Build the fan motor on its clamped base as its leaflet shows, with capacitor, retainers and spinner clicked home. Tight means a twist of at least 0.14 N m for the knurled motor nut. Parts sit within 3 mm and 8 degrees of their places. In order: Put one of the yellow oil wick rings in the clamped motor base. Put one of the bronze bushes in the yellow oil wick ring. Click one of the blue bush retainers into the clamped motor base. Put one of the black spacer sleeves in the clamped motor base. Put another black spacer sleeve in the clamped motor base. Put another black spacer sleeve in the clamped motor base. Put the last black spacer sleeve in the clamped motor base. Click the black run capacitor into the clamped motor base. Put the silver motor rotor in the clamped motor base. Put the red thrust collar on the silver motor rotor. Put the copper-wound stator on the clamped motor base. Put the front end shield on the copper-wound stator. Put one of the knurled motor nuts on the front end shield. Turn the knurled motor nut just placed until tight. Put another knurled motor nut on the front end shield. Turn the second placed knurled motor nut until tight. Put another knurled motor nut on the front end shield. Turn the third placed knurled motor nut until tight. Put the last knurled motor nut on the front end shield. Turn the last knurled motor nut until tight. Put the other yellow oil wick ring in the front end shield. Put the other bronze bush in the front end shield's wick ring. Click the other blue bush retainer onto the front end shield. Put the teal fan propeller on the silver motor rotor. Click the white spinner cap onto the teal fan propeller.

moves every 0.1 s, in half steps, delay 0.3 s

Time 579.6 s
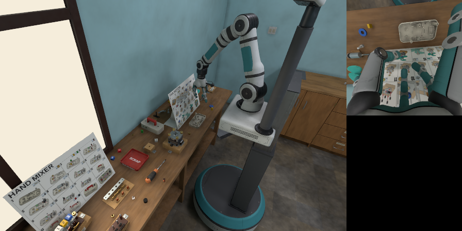C536 R557684574500600500400500498038t500473647i613464629m516522647r484522647l388463629e596546516

B501428501
B501429501
B502430501
B502432501
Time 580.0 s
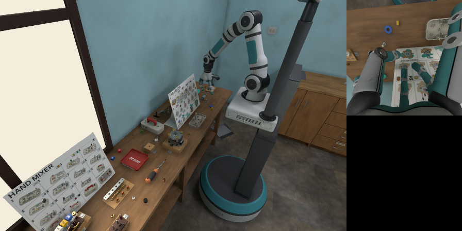C536 R572684601500600500400500498038t500473647i613464629m516522647r484522647l388463629e612546544

B501435501
B501437501
B502440501
B502443501
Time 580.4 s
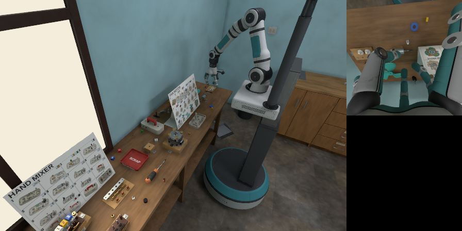C536 R587685628500600500400500498038t500473647i613464629m516522647r484522647l388463629e627546571

B501446501
B501450501
B501454501
B501458500
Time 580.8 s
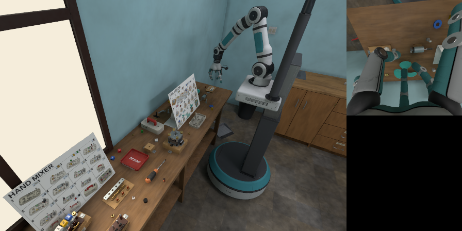C536 R600684651500600500400500497038t500473647i613464629m516522647r484522647l388463629e640546595

B501462500
B501467501
B500472501
B500476500
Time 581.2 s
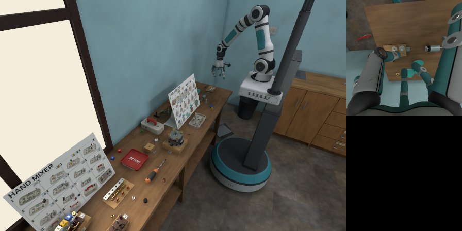C536 R610684669500600500400500497038t500473647i613464629m516522647r484522647l388463629e651546613

B500481500
B500487500
B500492500
hold
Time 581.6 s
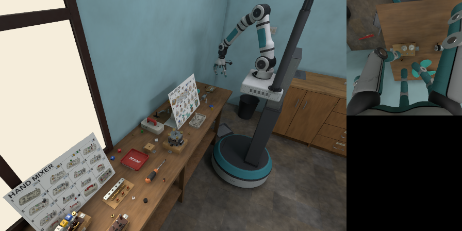C536 R616684679500600500400500497038t500473647i613464629m516522647r484522647l388463629e657546625

hold
hold
R482508511
R460520524
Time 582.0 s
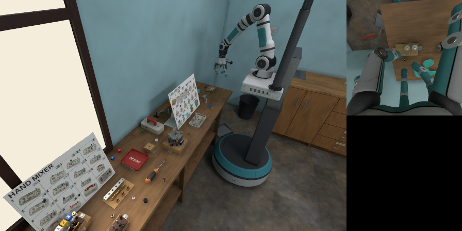C536 R617684681500600500400500497038t500473647i613464629m516522647r484522647l388463629e659546628

R436534539
R417542550
R405548556
R399550560502502501500
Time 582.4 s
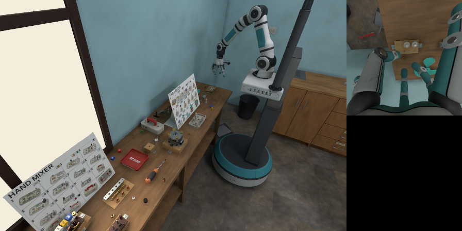C536 R611688685500600500400500497038t500473647i613464629m516522647r484522647l388463629e655548631

R397550560
R397550560
R402548557
R410544552501502503500
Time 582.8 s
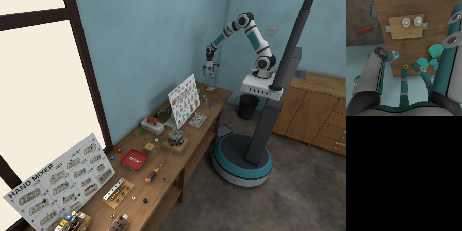C536 R589699698501600500400501498038t500473647i613464629m516522647r484522647l388463629e640562644

R429534541
R452524530
R476510515
hold
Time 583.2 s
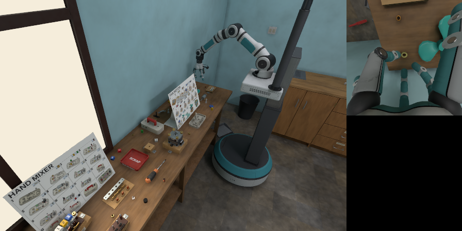C536 R568709710501600500400501498038t500473647i613464629m516522647r484522647l388463629e627582653

R502496501
hold
hold
hold
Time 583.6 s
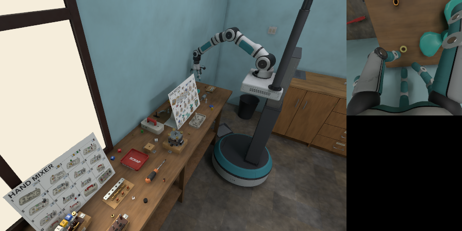C536 R563712713500600500400500499038t500473647i613464629m516522647r484522647l388463629e623590655

R502520501
R501542503
R503554503
R504554501
R503548499
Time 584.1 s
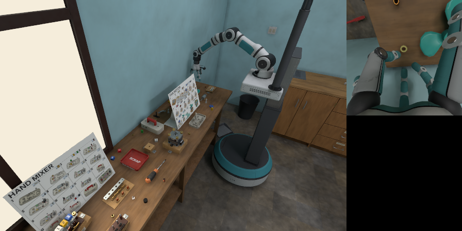C536 R563714713500600500400500499038t500473647i613464629m516522647r484522647l388463629e623591656

R503538499
R501530498
R500524500
R503518499
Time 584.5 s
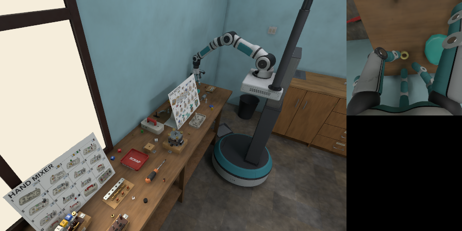C536 R563726714500600500400500499038t500473647i613464629m516522647r484522647l388463629e621599658

R503514499
hold
hold
Rt500502500m498498500r501498500
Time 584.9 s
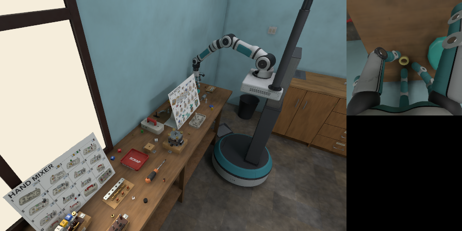C536 R563732714500600500400500499038t500473647i613464629m516522647r484522647l388463629e620604659

Rt500506500m496496500r503496500
Rr503496500
Rt500506500m497495500r504496500
Rt500506500m497495500r504495500
Rt500505500m497495500r503495500
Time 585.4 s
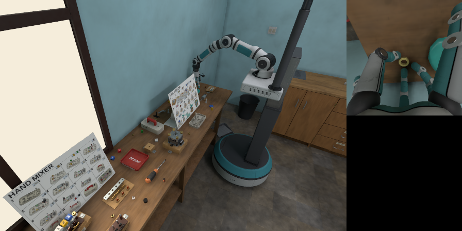C536 R563733714500600500400500499034t500475647i613464629m515520647r485521647l388463629e620604659

Rt500506500m496495500r503495500
Rt500503498i499500501m498498498r502498498l501500501
Ri496501503l503501503
Ri495501504l505502504
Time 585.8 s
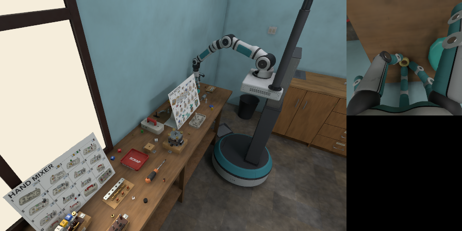C536 R563732714500600500400500499022t500482647i613464629m512515647r489516647l388463629e620604659

Ri495501504
Rl504501503
hold
Ri498501502
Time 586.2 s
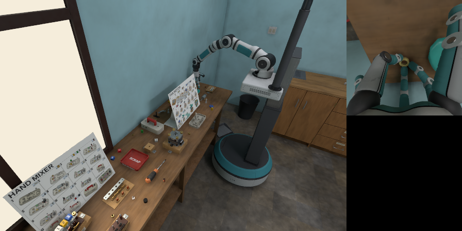C536 R563733714500600500400500499021t500482647i610464632m511515647r489516647l390464632e620604659

R502492501
R502482501
R503470499
R503464499
R503462499
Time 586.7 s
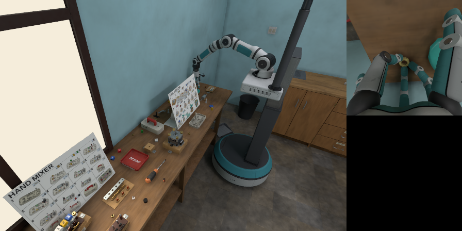C536 R563732714500600500400500499021t500482647i606466635m511515647r489516647l394465635e620604659

R500466500
R500478500
hold
R503498499
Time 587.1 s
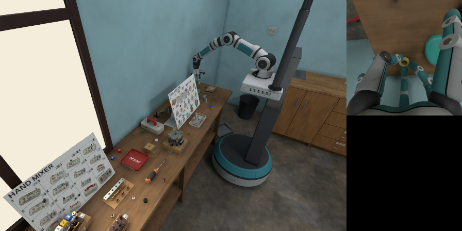C536 R563724714500600500400500499021t500482647i606466635m511515647r489516647l394465635e621599658

hold
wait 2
R502490501
R502480501
R503474499
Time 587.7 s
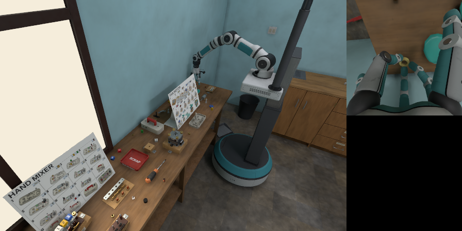C536 R563723714500600500400500499021t500482647i606466635m511515647r489516647l394465635e621597657

R503470499
R501462496
R505454491
R508444475
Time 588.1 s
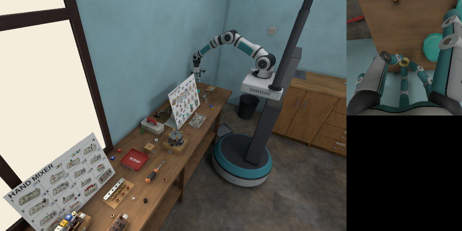C536 R563719714500600500400500499021t500482647i606466635m511515647r489516647l394465635e622595657

R516442453
R525454420
R533470391498502499500
R538482378
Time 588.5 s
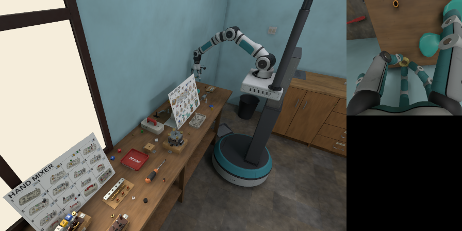C536 R564710711500600500400500499021t500482647i606466635m511515647r489516647l394465635e624587654

R539486374
R539486374
R539486374
R539486374500502500500
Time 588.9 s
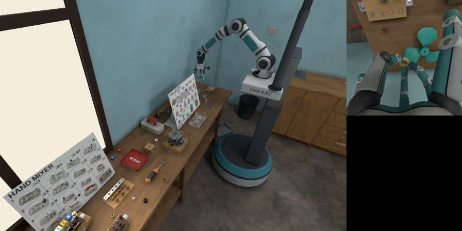C536 R570702689500600500400500500021t500482647i606466635m511515647r489516647l394465635e628570642

R539486374
R540486376
R537486375
R522486374498502499500
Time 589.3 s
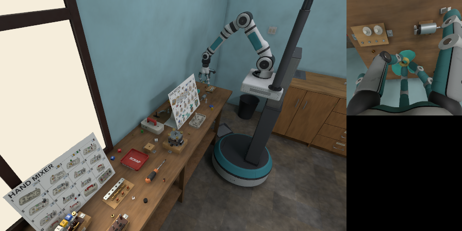C536 R578700660500600501400500500021t500482647i606466635m511515647r489516647l394465635e634557628

R504486372
R477486376
R454486381
R441486382496502501500
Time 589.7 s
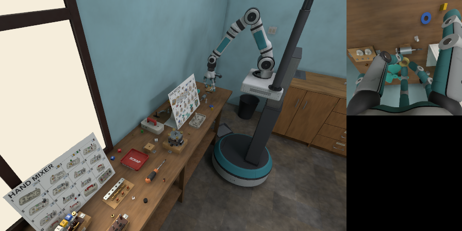C536 R585697632500600501400500501021t500482647i606466635m511515647r489516647l394465635e640550613

R438486386
R438486386
R437486383498500499500
R437486383
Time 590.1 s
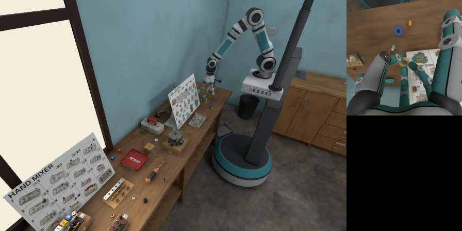C536 R576694605500600501400500502021t500482647i606466635m511515647r489516647l394465635e638549602

R437486383497502501500
R438486386
R440486386
R442486391
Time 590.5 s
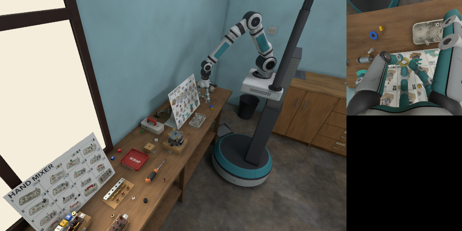C536 R562691579500600501400500503021t500482647i606466635m511515647r489516647l394465635e631554591

R448486400
R460488421
R472492446
R486494474
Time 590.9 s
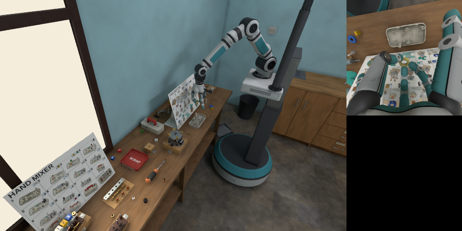C536 R548689554500600500400500504021t500482647i606466635m511515647r489516647l394465635e624562580

R498496493
hold
hold
hold
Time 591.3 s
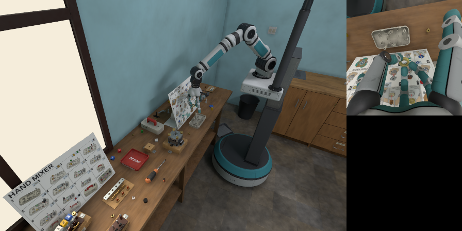C536 R541687541500600500400500504021t500482647i606466635m511515647r489516647l394465635e620568574

R502498501500502500500
B500502500
B500507500
B499516499
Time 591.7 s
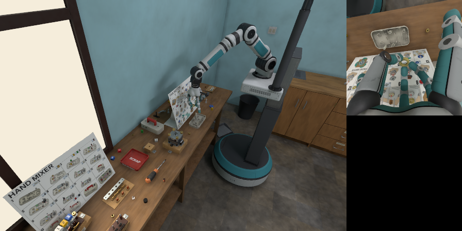C536 R541687541500600500400500504021t500482647i606466635m511515647r489516647l394465635e620568574

B499525499
B499533499
B499539499
B499545499
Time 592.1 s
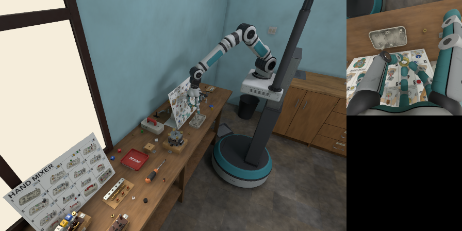C536 R539687537500600500400500505021t500482647i606466635m511515647r489516647l394465635e618568571

B498548499
B498551499
B498552499
B498552498
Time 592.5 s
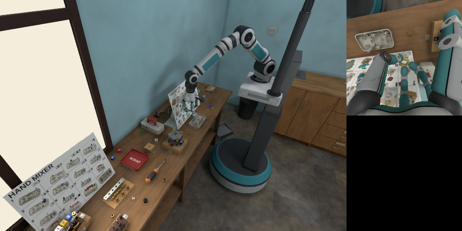C536 R530687521500600500400500505021t500482647i606466635m511515647r489516647l394465635e610568556

B499550498
B499546499
B499542499
B498536499
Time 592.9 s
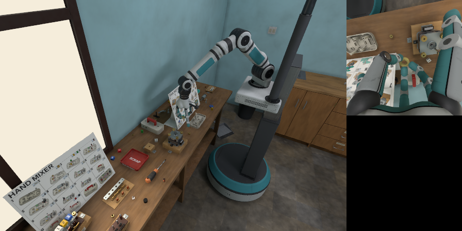C536 R519687501500600500400500505021t500482647i606466635m511515647r489516647l394465635e599568536

B499529499
B499521500
B500513500
hold
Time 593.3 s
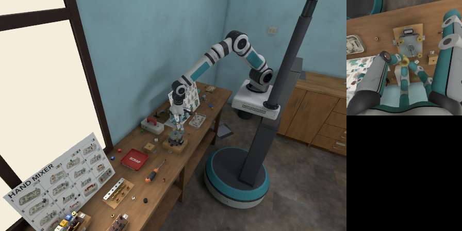C536 R510687486500600500400500506021t500482647i606466635m511515647r489516647l394465635e590568520

hold
hold
hold
hold
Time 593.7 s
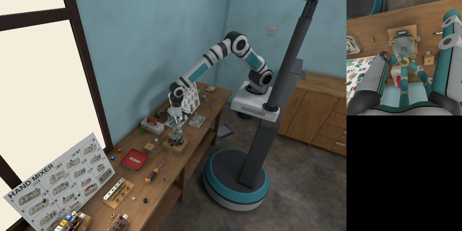C536 R507687482500600500400500506021t500482647i606466635m511515647r489516647l394465635e587567515

hold
hold
hold
R502506501
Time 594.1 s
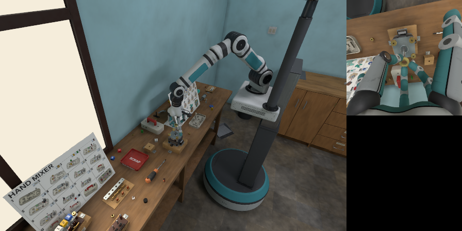C536 R507687482500600500400500506021t500482647i606466635m511515647r489516647l394465635e587568515

R502514501
R504516501
R503516503
R502516501
R502516501
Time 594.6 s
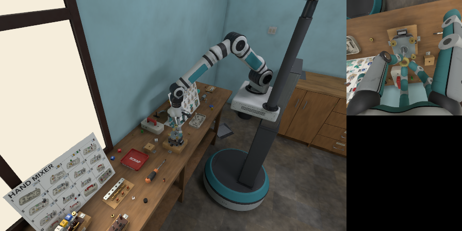C536 R507689482500600500400500506021t500482647i606466635m511515647r489516647l394465635e586569514

R502524501
R504534501
R504538501
R504536501
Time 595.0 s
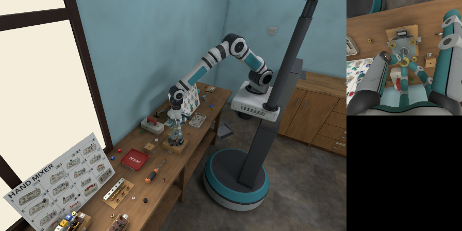C536 R507693482500600500400500506021t500482647i606466635m511515647r489516647l394465635e584571514

R502520501
hold
hold
hold
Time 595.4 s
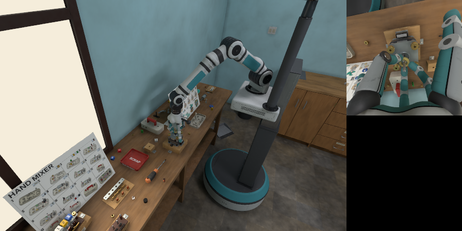C536 R507702483500600500400500506021t500482647i606466635m511515647r489516647l394465635e581575513

hold
hold
R504496501
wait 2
Rm499498499
hold
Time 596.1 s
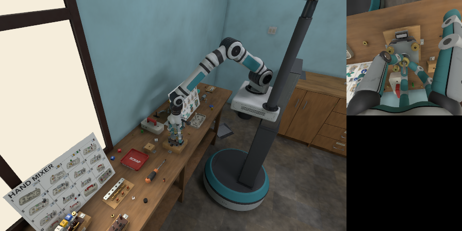C536 R507702483500600500400500506021t500482647i606466635m511515647r489516647l394465635e581575513

R504500501
R504502499
R504504499
R503506499
R502508501
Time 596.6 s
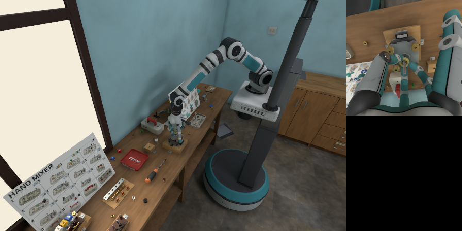C536 R508703483500600500400500506021t500482647i606466635m511515647r489516647l394465635e581575513

R502506501
R501502503
hold
hold
